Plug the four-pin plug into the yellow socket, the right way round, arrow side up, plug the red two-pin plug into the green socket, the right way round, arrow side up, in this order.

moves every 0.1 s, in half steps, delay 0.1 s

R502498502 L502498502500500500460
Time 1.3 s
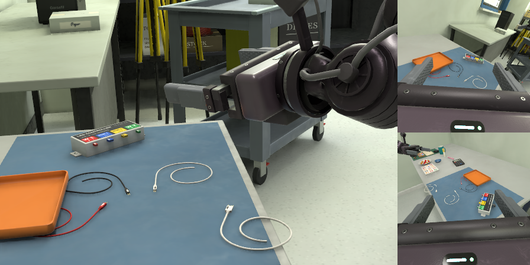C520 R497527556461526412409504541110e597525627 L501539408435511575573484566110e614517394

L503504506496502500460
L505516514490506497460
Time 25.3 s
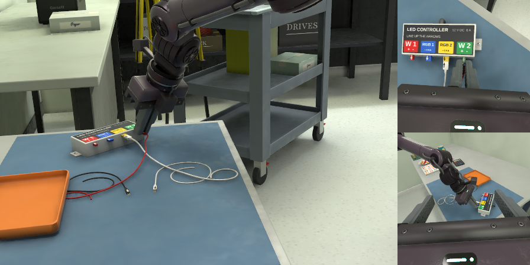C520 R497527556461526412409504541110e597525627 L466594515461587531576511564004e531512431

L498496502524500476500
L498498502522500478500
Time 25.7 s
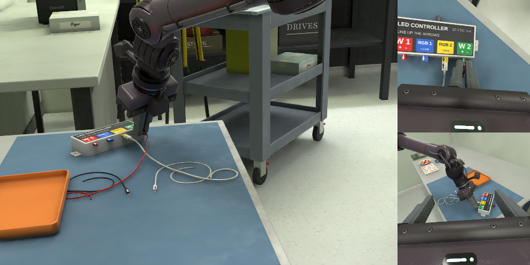C520 R497527556461526412409504541110e597525627 L466594515477586545577488563004e531512431

L500496502491500511500
L500496502484500519500
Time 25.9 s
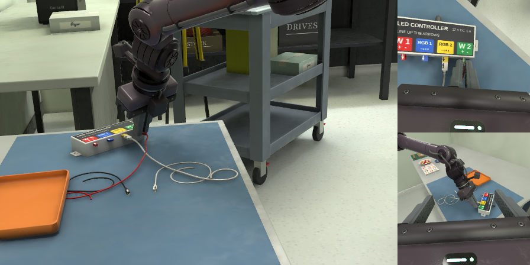C520 R497527556461526412409504541110e597525627 L466594515476586545577488563004e531512431

L500496504491500515500
hold
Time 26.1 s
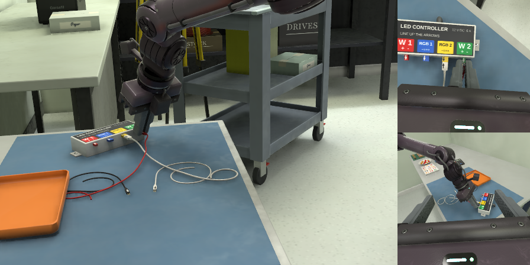C520 R497527556461526412409504541110e597525627 L466594515469587539577499564004e531512431

L500496502500500502500
hold
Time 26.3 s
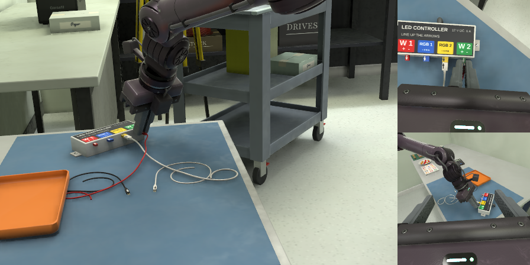C520 R497527556461526412409504541110e597525627 L466594515469587538577500564004e531512430

hold
L498496504
L495496508
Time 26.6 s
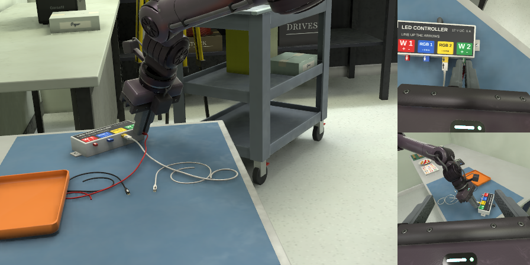C520 R497527556461526412409504541110e597525627 L466594515468587538577500564004e531512430

L493496509
L493494509
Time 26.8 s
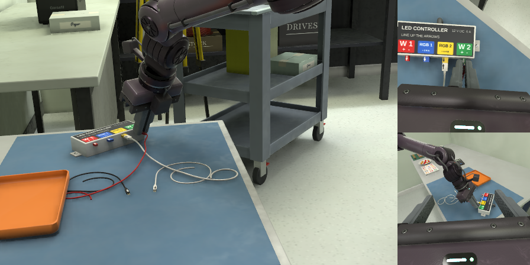C520 R497527556461526412409504541110e597525627 L466594516469587538577500564004e531512431

hold
hold
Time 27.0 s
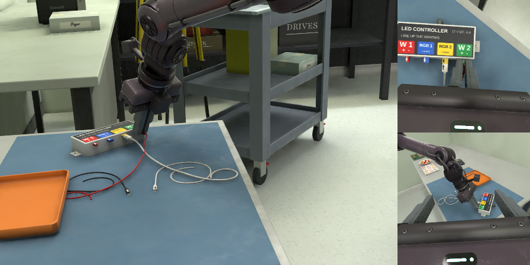C520 R497527556461526412409504541110e597525627 L466594516469587537577500564004e530512432

L491494509
L491494511
L489494513
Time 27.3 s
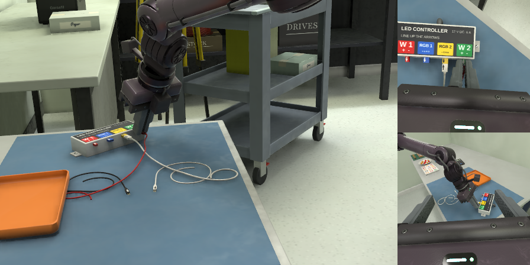C520 R497527556461526412409504541110e597525627 L466594516469588537577500564004e530512432

hold
hold
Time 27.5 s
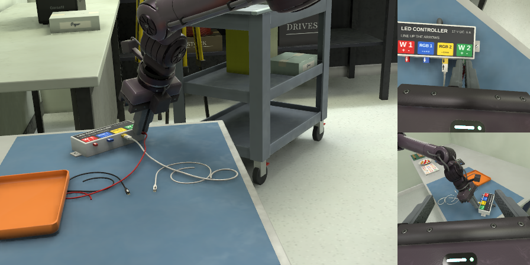C520 R497527556461526412409504541110e597525627 L466594516469588537577500564004e530511433

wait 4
L489492513
hold
hold
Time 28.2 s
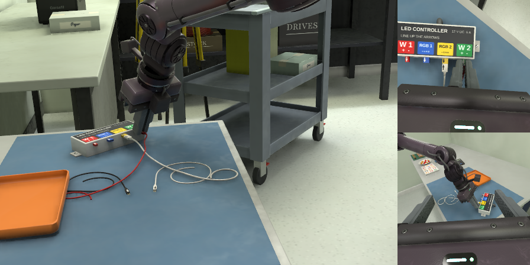C520 R497527556461526412409504541110e597525627 L466594516470588537577500564004e530511433

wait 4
L496496506
L502498500
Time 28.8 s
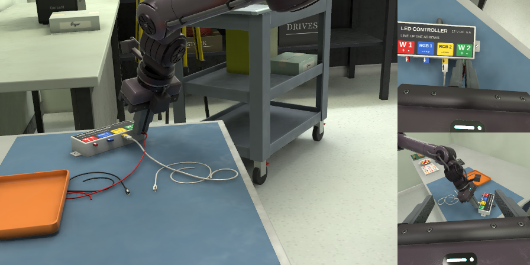C520 R497527556461526412409504541110e597525627 L466594516470588537577500564004e530511433

L502498498
hold
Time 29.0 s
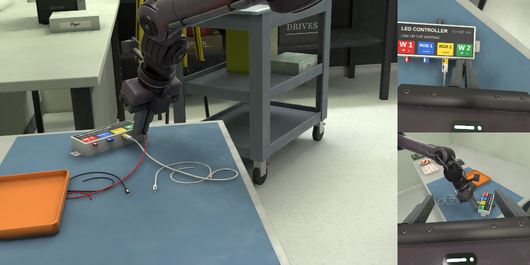C520 R497527556461526412409504541110e597525628 L466594516469587538577500564004e531512431

R504498498 L502498500
hold
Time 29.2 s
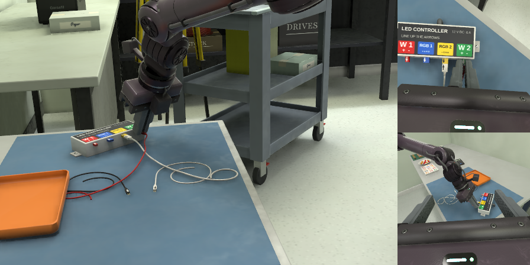C520 R497527556461526412409504541110e597525628 L466594516468587538577500564004e531512431

L502498498502500500510
L502498500502500500508
L502498498500500500500
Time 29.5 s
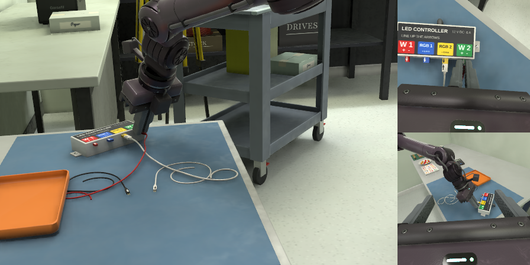C520 R497527556461526412409504541110e597525627 L466594516468587538577500564004e531512431

hold
hold
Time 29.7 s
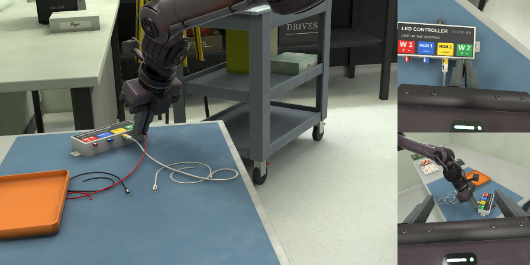C520 R497527556461526412409504541110e597525627 L466594516468587539577500564010e531512431

hold
R502498496
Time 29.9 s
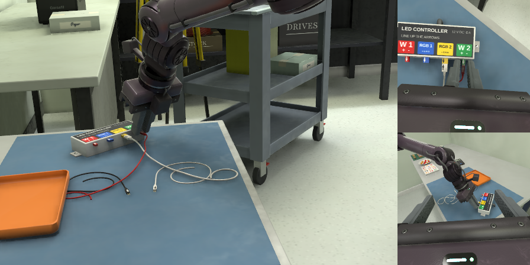C520 R497527556461526412409504541110e597525627 L466594516468587538577500564012e531512431

L502498498
hold
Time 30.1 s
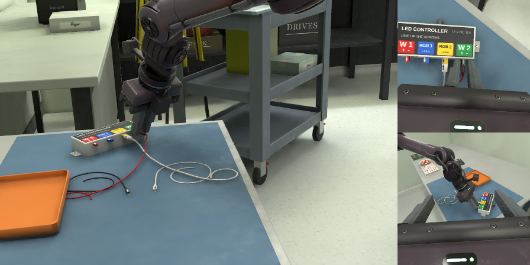C520 R497527556461526412409504541110e597525627 L466594516468587538577500564012e531512431

hold
L506498495500498500500
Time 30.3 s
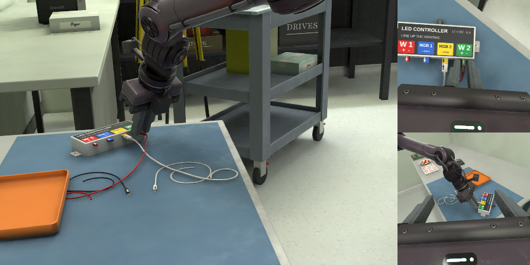C520 R497527556461526412409504541110e597525627 L466594516468587538577500564012e531512431

L509498491500496500488
hold
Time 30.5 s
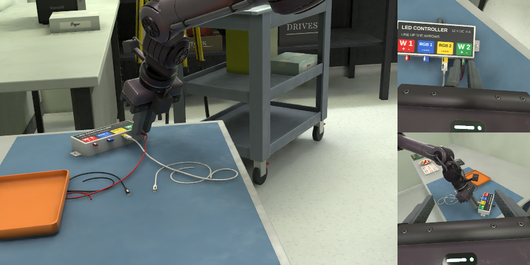C520 R497527556461526412409504541110e597525627 L467594515468587538576500564012e531512430

hold
L502500498
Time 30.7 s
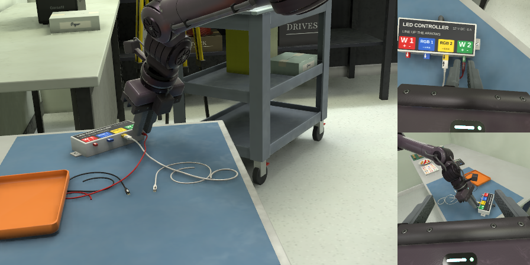C520 R497527556461526412409504541110e597525627 L467594515468587538576500565012e532512429

hold
hold
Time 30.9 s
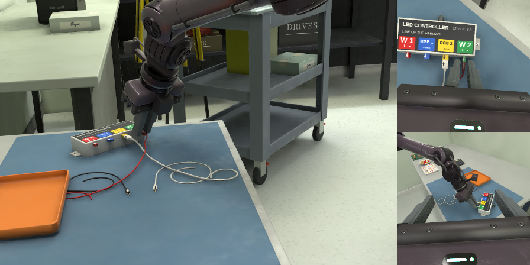C520 R497527556461526412409504541110e597525627 L467594515468587538576500565012e532512429

hold
hold
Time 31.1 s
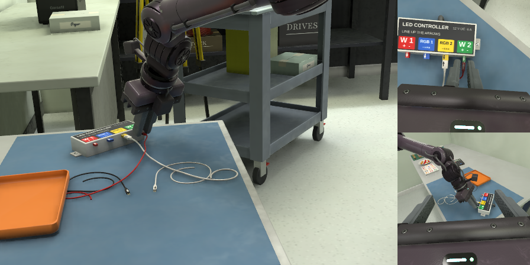C520 R497527556461526412409504541110e597525627 L467594515468587538576500565008e532512429

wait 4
L500498502
L498498504
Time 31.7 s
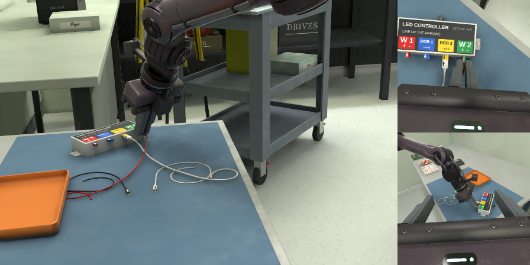C520 R497527556461526412409504541110e597525627 L467594515468587538576500565004e532512429

L495498508
L493498507
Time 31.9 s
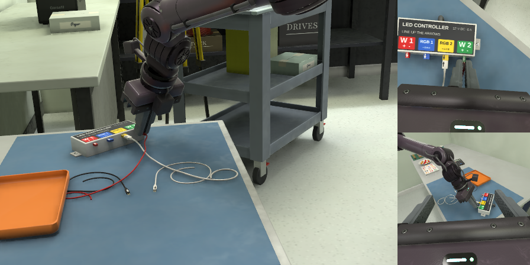C520 R497527556461526412409504541110e597525627 L467594515468587537576500565004e531512430

hold
hold
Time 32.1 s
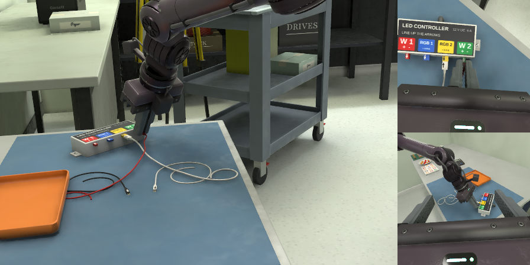C520 R497527556461526412409504541110e597525627 L466594515468587537576500565004e531512431

hold
L498498502
L500498500
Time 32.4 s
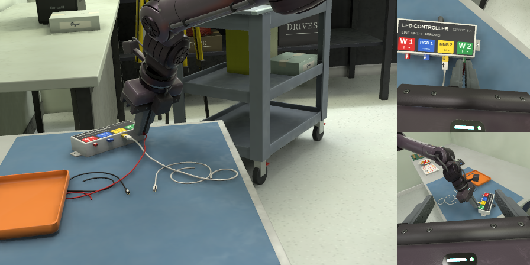C520 R497527556461526412409504541110e597525627 L466594515468587537576500565004e531512431

L502498498
hold
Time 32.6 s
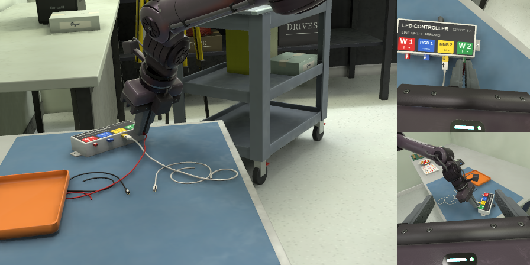C520 R497527556461526412409504541110e597525627 L466594515468587537576500565004e531512430

hold
hold
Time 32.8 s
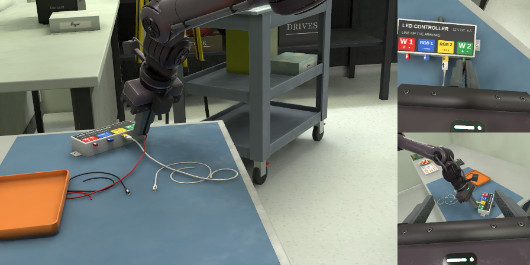C520 R497527556461526412409504541110e597525627 L466594515468587538576500565004e531512430

L504498496
hold
hold
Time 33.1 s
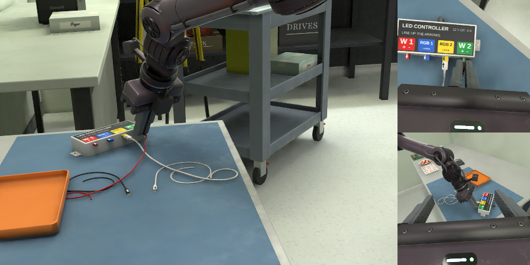C520 R497527556461526412409504541110e597525627 L466594515468587538576500565004e531512430

hold
R504498498 L504498496500500500510
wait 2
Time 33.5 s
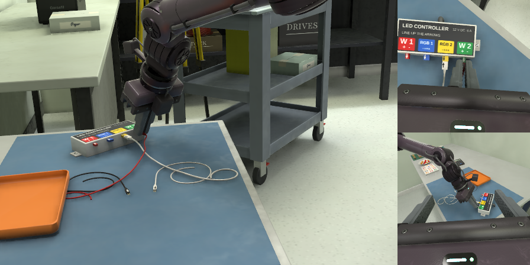C520 R497527556461526412409504541110e597525627 L466594515467587538576500565004e532512430

hold
hold
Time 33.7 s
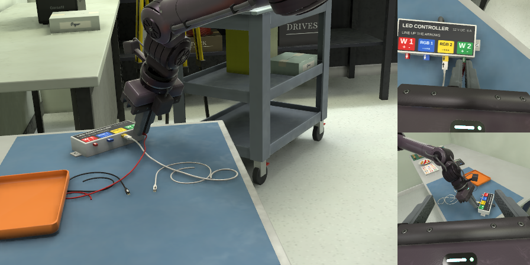C520 R497527556461526412409504541110e597525627 L466594515467587538576500565011e532512429

hold
L500498500
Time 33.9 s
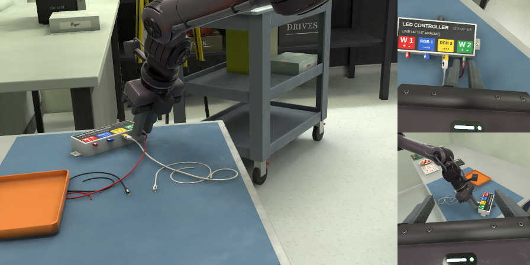C520 R497527556461526412409504541110e597525627 L467594515468587538576500565014e532512429

R502498498
hold
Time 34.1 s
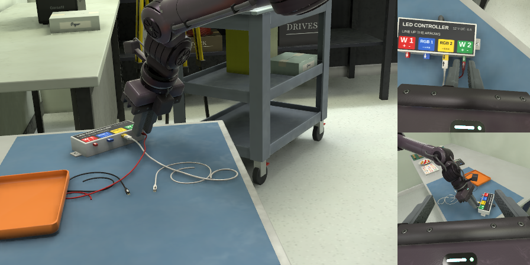C520 R497527556461526412409504541110e597525627 L467594515468587538576500565014e532512429

hold
L506478495
